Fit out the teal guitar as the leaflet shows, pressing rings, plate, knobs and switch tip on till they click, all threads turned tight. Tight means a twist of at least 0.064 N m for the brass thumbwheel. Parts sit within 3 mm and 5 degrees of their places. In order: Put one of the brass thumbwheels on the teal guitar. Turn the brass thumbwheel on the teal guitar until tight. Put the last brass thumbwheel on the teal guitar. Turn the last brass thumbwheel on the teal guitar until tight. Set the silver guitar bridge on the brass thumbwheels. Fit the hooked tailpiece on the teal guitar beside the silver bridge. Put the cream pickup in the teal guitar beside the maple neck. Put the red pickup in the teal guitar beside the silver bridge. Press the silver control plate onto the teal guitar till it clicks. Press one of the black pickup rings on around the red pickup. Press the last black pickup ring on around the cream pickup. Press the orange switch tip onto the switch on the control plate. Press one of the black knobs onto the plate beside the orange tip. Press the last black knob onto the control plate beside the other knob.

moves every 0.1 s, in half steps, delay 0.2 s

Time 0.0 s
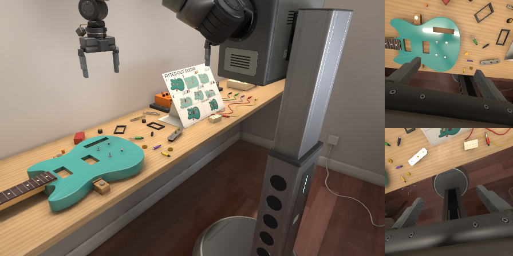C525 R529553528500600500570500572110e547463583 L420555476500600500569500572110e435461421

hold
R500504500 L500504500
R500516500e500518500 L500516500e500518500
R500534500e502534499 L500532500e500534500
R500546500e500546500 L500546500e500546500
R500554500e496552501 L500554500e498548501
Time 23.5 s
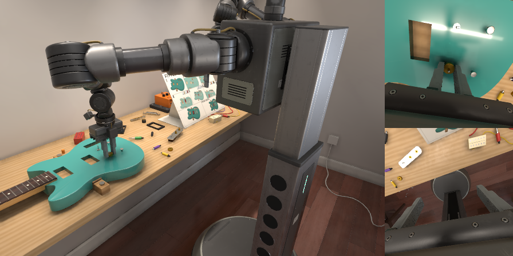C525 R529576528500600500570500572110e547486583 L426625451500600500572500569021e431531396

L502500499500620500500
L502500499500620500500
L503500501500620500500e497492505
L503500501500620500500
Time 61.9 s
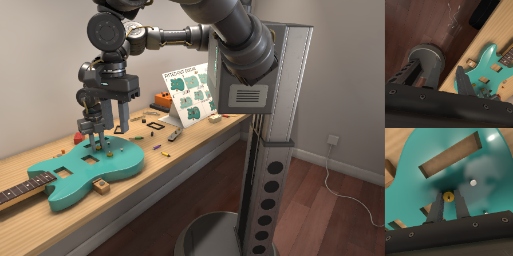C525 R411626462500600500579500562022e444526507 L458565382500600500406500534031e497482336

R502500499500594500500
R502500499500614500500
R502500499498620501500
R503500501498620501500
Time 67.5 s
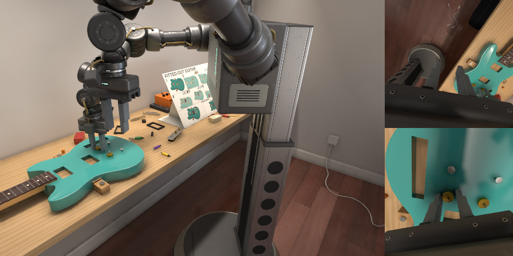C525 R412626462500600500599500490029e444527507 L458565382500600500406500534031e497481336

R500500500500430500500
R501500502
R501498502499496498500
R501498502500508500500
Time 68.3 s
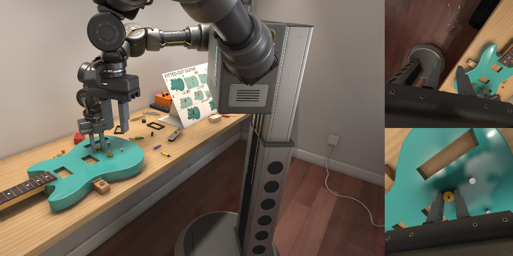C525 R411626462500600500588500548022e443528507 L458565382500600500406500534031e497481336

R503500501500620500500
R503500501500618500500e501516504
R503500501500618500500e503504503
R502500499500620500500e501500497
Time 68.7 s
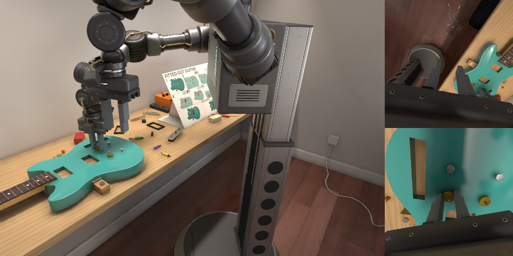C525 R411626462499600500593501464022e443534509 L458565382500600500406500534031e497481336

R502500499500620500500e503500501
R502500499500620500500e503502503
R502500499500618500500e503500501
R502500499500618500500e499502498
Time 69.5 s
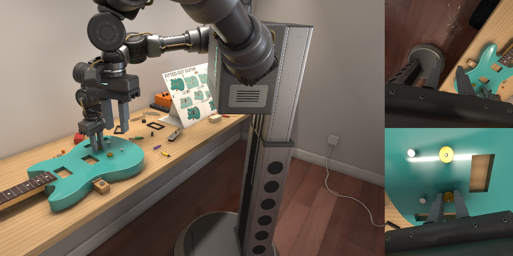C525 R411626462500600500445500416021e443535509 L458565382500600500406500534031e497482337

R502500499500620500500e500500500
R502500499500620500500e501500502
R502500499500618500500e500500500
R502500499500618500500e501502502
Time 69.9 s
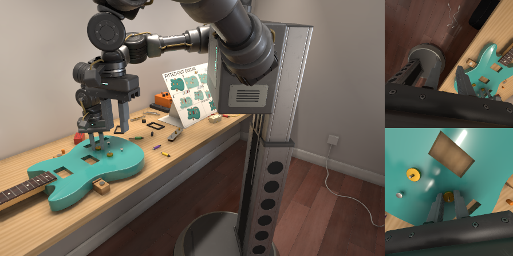C525 R411626462500600500400500491021e443535509 L458565382500600500406500534031e497481337

R502500499500620500500e500502500
R502500499500620500500e500502500
R502500499500618500500
R502500499498612501500
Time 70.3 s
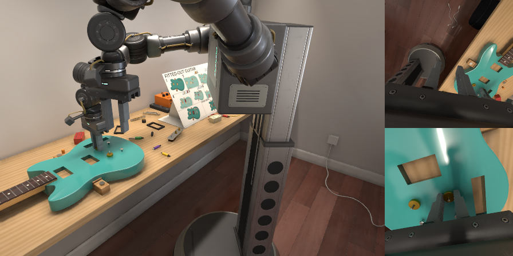C525 R411626462500600500430500571021e443535509 L458565382500600500406500534031e497481337

R502500499498570501500
R502500499500526500500
hold
hold
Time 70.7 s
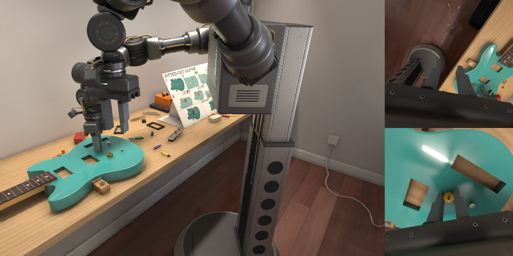C525 R411626462500600500496500600021e443538510 L458565382500600500406500534031e497481337

R502500499499500498508
hold
R502500499500498500500
hold
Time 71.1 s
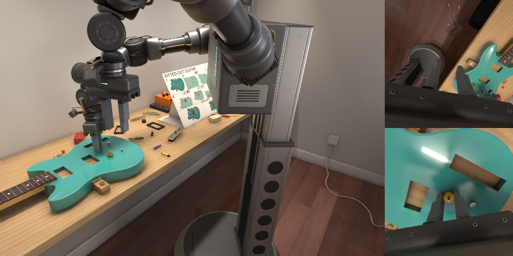C525 R412626462500600500498500600025e443538510 L458565382500600500406500534031e497481337

R498500501500492500500
R498498501500450500500e499484496
R500498500500406500500
R501498502500386500500
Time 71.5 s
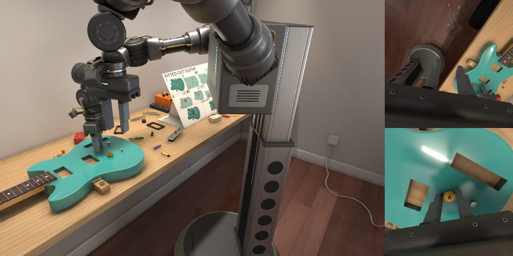C525 R412626462500600500496500600029e443538510 L458565382500600500406500534031e497481337

R501500502500380500500e501468496
R500500500500382500500
R500498500500382500500
R500500500500382500500
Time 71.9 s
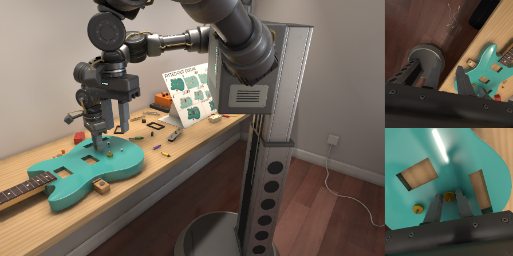C525 R412626462500600500426500568029e443533509 L458565382500600500406500534031e497481337

R501500502500380500500e501486497
R500500500500380500500e501496497
R500500500500382500500e499500498
R500500500500382500500e502498499
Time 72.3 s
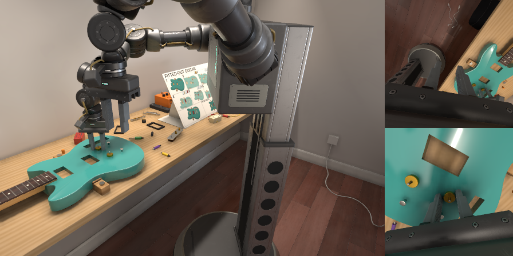C525 R412626462500600500401500486029e444528507 L458565382500600500406500534031e497481337

R501500502500380500500e499504504
R500498500500380500500e498502501
R500500500500380500500e502498499
R500500500500382500500e499498498
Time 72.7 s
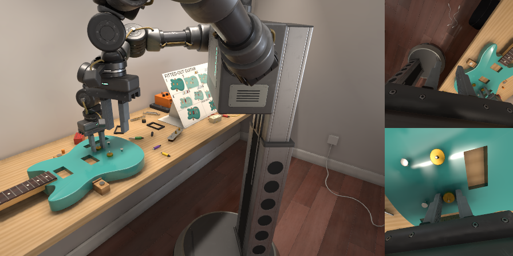C525 R412626462500600500448500414029e444528507 L458565382500600500406500534031e497481337

R501500502500380500500e499500503
R500500500500380500500e498502501
R500500500500380500500e500500500
R500500500500380500500e501502502
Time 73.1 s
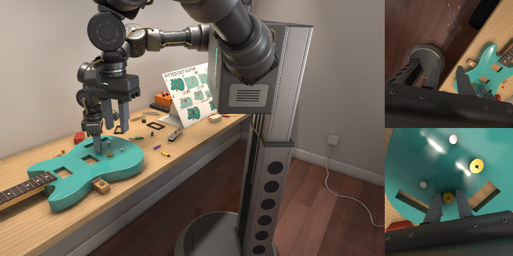C525 R412626462500600500534500406029e444528507 L458565382500600500406500534031e497481337

R500500500500382500500e498502501
R500500500500380500500e498500501
R500498500500380500500e498496501
R501498502500382500500e497498503
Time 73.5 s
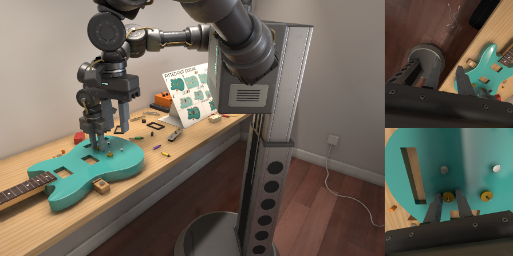C525 R412626462500600500594501467029e443528507 L458565382500600500406500534031e497481336

R503500501500388500489
R500500500500428500500e499496498
R500500500
hold
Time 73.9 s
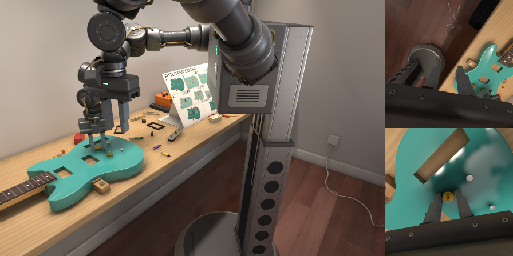C525 R412626462499600500586501551029e443527507 L458565382500600500406500534031e497481337

R500500500499508498500
R500500500499550498500
R500500500500594500500
R500500500500614500500
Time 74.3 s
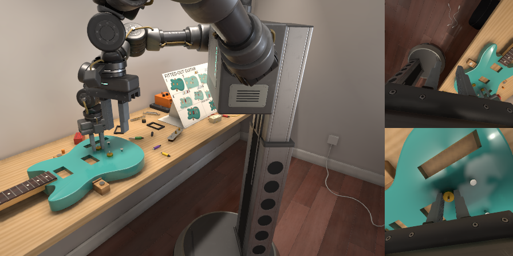C525 R412626462500600500581500559021e443527507 L458565382500600500406500534031e497481337

R503500501500618500500
R503500501500620500500
R503500501500620500500e501518502
R503500501500620500500e502502499
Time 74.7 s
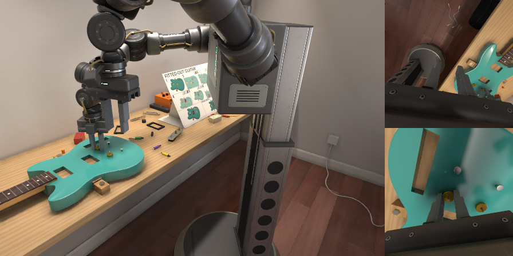C525 R411626462500600500599500485021e443533509 L458565382500600500406500534031e497481337

R504500501500618500500e499498496
R504500501500618500500e500498500
R504500501499618498500
R504500501499618498500e499504498
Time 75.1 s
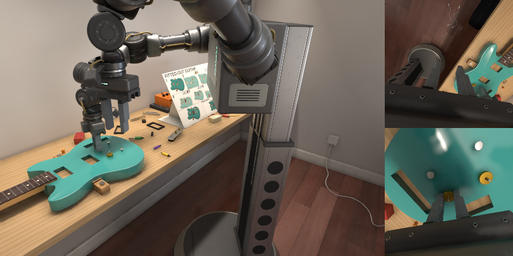C525 R411626462499600500550500413021e443534509 L458565382500600500406500534031e497481336

R506500498500620500500e502494499
R506500498500620500500e499496498
R506500498499618498500e499500496
R506500498499618498500e499504496
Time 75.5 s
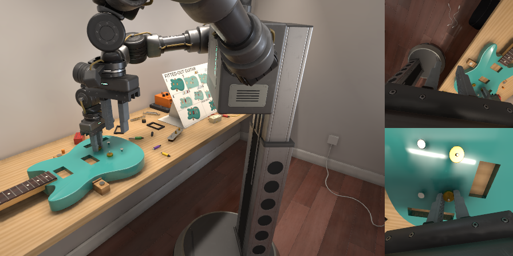C525 R411626462499600500464500407021e443535509 L458565382500600500406500534031e497481337

R505502496499618498500e501504497
R503502497497620499500e497500499
R503502497498618501500e499498503
R503502497500618500500e503502501
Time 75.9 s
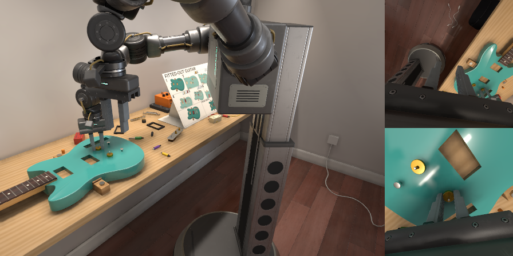C525 R411626463500600501405500469021e443535509 L458565382500600500406500534031e497482337

R503502497499618498500e503504501
R501502497499620498500e502504499
R501502497498618501500e499502503
R501502497498618501500
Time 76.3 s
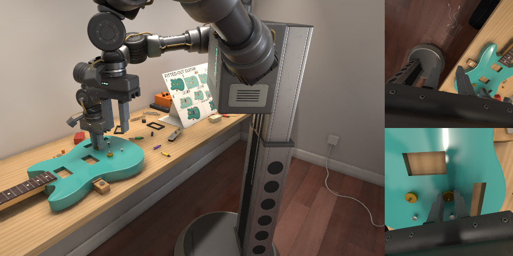C525 R412626463500600500416500554021e443535509 L458565382500600500406500534031e497481337

R501502497500610500500
R499502498500570500500
R499502498498526501500
hold
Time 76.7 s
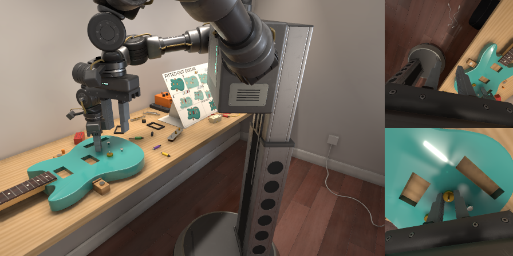C525 R412626462500600500487500599021e443537509 L458565382500600500406500534031e497481336

hold
R499502498499498498508
hold
hold
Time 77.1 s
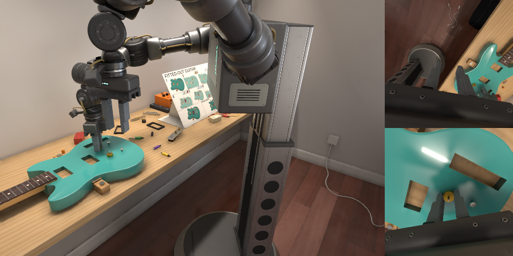C525 R412626462500600500499500600021e443538510 L458565382500600500406500534031e497481336

hold
R501498502500492500500
R501498502500454500500e498484501
R500498500498410501500
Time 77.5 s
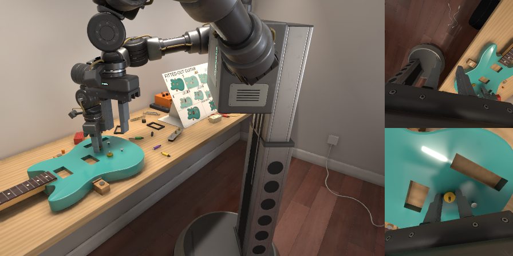C525 R412627462501600500498500600029e444539509 L458565382500600500406500534031e497481336

R500498500500390500500
R500498500501386502500
R502500499500386500500e501470491
R501500502500386500500
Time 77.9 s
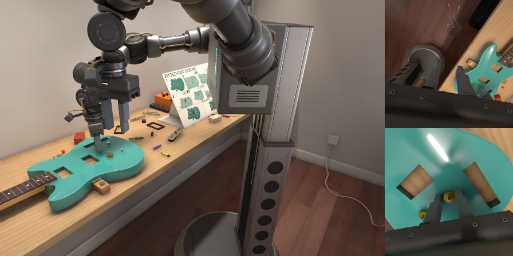C525 R411626462500600500446500584029e443535509 L458565382500600500406500534031e497481337

R501500502500386500500
R500500500500386500500
R500498500500388500500e501492496
R500500500500386500500e503504501
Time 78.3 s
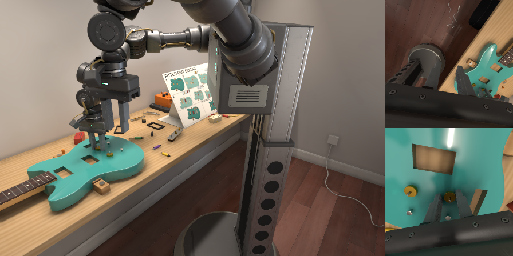C525 R412626462500600500401500514029e443529508 L458565382500600500406500534031e497482337

R500500500500388500500e500504500
R501500502500386500500e498502501
R500500500500386500500e500500500
R500500500500386500500e499500498
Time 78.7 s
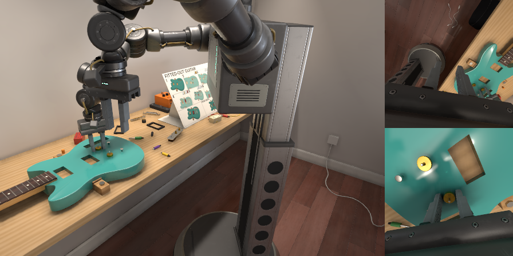C525 R412626462500600500423500436029e444528507 L458565382500600500406500534031e497481337

R500500500500386500500e499500498
R498498501500386500500e499496503
R501502502500386500500e499502503 Le501504497
R500498500500386500500e498502501
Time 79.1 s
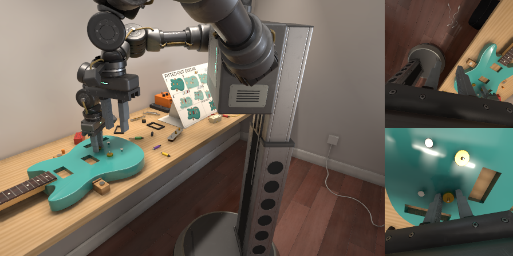C525 R411626462500600500497500400029e444528507 L458564382500600500406500534031e497481337

R500498500500386500500e503500501
R503504501500384500500e498500501
R500498500500386500500e499500503
R500498500500386500500e498498501
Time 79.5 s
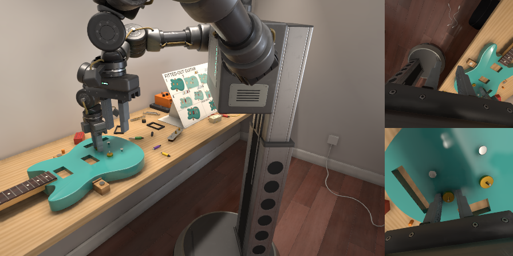C525 R412626462500600501574501432029e444528507 L458565382500600500406500534031e497481336

R500500500500388500500e501500502
R500500500500392500489e498502501
R501500502499432498500
hold
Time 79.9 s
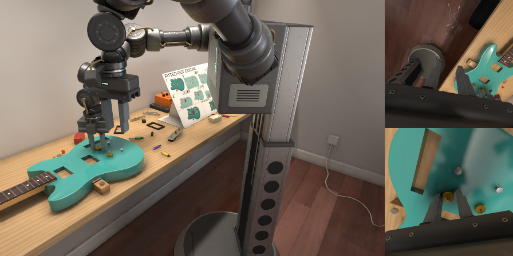C525 R411626462499600500599501510029e443528507 L458565382500600500406500534031e497481336

hold
R503500501500508500500
R503500501500548500500
R503500501500592500500
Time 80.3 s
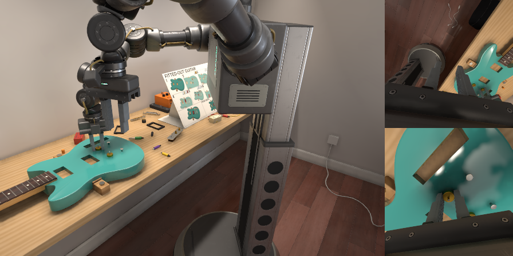C525 R411626462500600500592500539022e443528508 L458565382500600500406500534031e497482336

R503500501500614500500
R503500501500618500500
R503500501500618500500
R503500501500618500500e499516498
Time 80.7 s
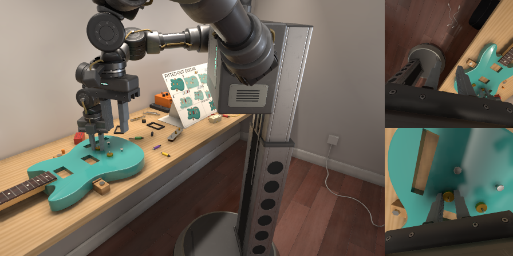C525 R411626462499600500599500485022e443532509 L458565382500600500406500534031e497481336

R504500501499618498500e499502496
R504500501499620498500e499502498
R504500501500618500500e500502500
R504500501500618500500e499498498
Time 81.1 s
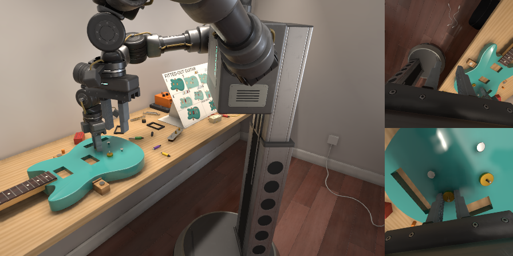C525 R411626462500600500553500415022e443535509 L458565382500600500406500534031e497482336

R504500499499618498500e501502496
R504500499499620498500e501502497
R504500499500618500500e503500501
R504500499500616500500e499502498
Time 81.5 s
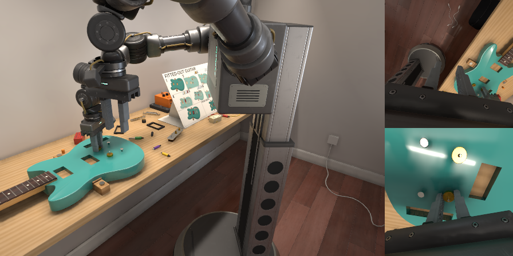C525 R411626462500600500469500405022e443535509 L458565382500600500406500534031e497482336

R504500499499618498500e503502501
R503500497497618499500e498498501
R503500497498618501500e499498503
R503500497500616500500e503502501
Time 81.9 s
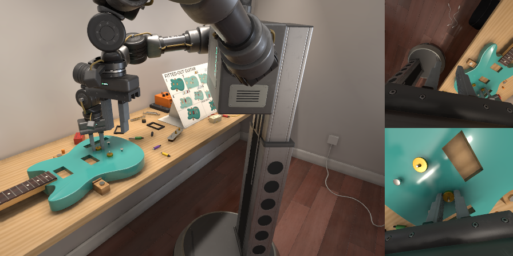C525 R411626463500600501407500462022e443535509 L458565382500600500406500534031e497482336

R503500497499618498500e499502498
R501500497499618498500e503504501
R502500499500618500500e500502500
R502500499500608500500
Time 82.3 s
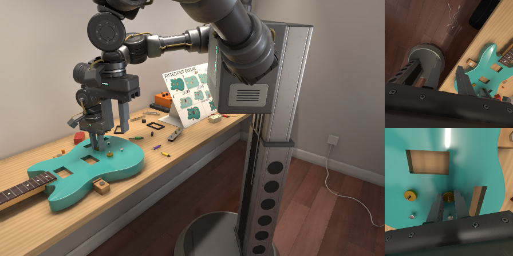C525 R411626462500600500412500547021e443535509 L458565382500600500406500534031e497482336

R502500499500570500500
hold
R501500497
hold
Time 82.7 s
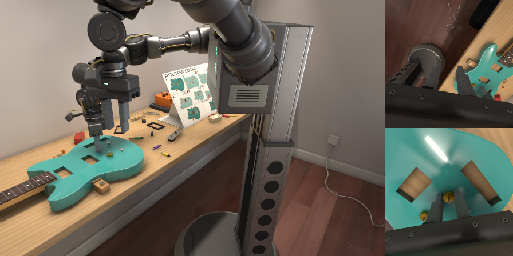C525 R411627462500600500465500593022e443537509 L458565382500600500406500534031e497482336

R501500497498508501500
R501500497498544501500
R502500499500576500500
R502500499499558498500
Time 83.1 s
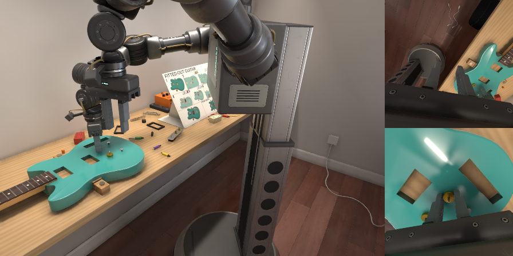C525 R411627462500600500468500595022e443537509 L458565382500600500406500534031e497482336

R499500498498522501500
R499500498498506501500
hold
R499500498500500500510
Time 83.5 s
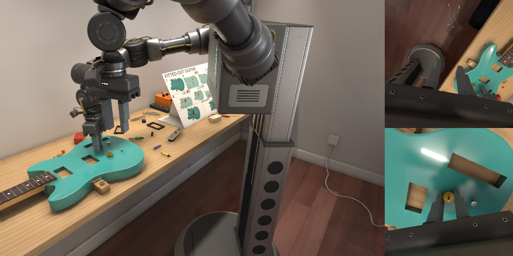C525 R412627462500600500504500600021e443540510 L458565382500600500406500534031e497482336

hold
R500500500
hold
R501496502
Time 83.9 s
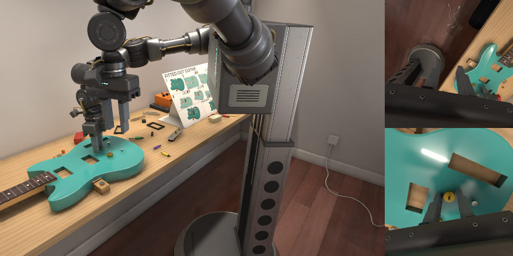C525 R412627462500600500504500600031e444540510 L458565382500600500406500534031e497482336

R501480502e495480504
R500458506500500500497e492458515
R503440529500494500500e484438543
R509434554500488500500e480422569
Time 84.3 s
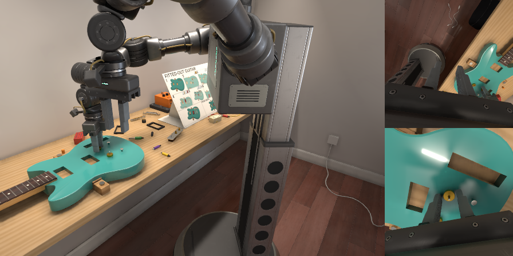C525 R412625462500600500505500600031e443538510 L458565382500600500406500534031e497482336

R514456584499484498500e478440597
R517482602499480498500
R517498608499476498500
R517502608499476498500
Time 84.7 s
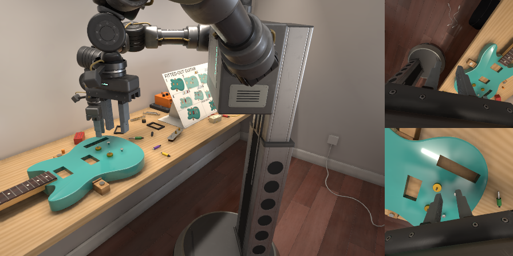C525 R413613473499600500497500600028e439524524 L458565382500600500406500534031e497482336

R516502606502478499500
R516502606502478499500e511486601
R516502606500476500500e517484595
R517502608499476498500
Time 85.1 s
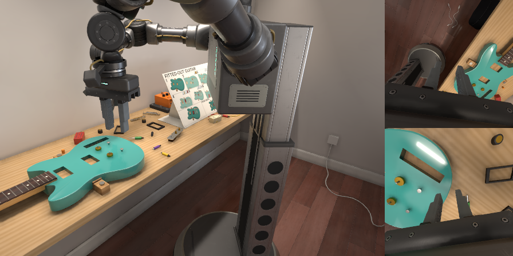C525 R417613496500600500480500598028e439523548 L458565382500600500406500534031e497482336

R517502608499478498500
R517502608502478499500
R516502604502478499500
R518502603500478500500
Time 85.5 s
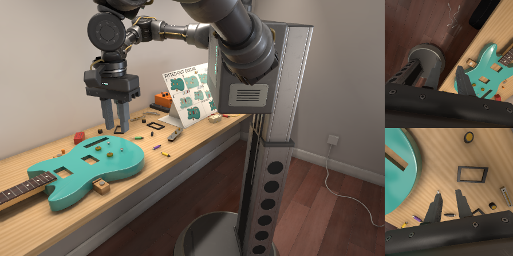C525 R421614519500600499463501593028e444521570 L458565382500600500406500534031e497481336

R516502606500476500500e547492584
R517502608500476500500e552490580
R516504606500478500500e554494573
R515510602502478499500e553506567
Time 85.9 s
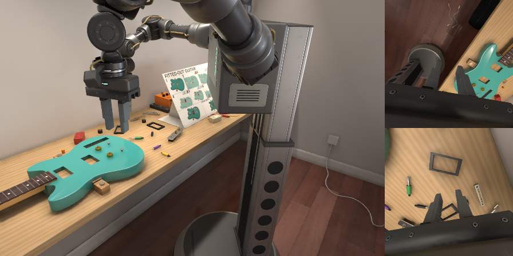C525 R424614542500600499448501585028e453520589 L458565382500600500406500534031e497481336

R512534586502482499500e541526550
R510560564500486500500
R508564537
R502546512
